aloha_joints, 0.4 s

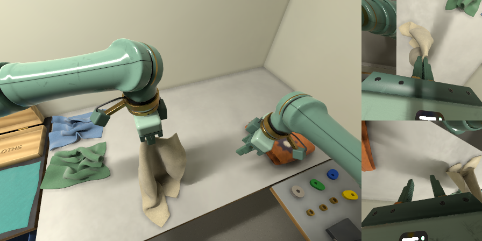R joints 22 48 -25 124 93 -110 30, 397 -238 993, 22 26 -94, -76 65 0, 42. L joints 87 21 -83 111 126 -120 54, 380 43 1097, 2 1 -100, 97 24 2, 3. Torso joints 424. Base. Head -6 49. Camera 117 -8 1458, 66 -7 -75, -10 -100 0
[1.523, 0.371, -1.451, 1.939, 2.192, -2.087, 0.935, 0.02, 0.380, 0.842, -0.439, 2.170, 1.615, -1.917, 0.530, 0.38, 0.424, 0.000, 0.000, 0.000, -0.100, 0.850]

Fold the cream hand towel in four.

[1.405, 0.381, -1.437, 1.831, 2.015, -2.065, 0.788, 0.00, 0.380, 0.842, -0.440, 2.170, 1.615, -1.917, 0.530, 0.38, 0.424, 0.000, 0.000, 0.000, -0.100, 0.850]
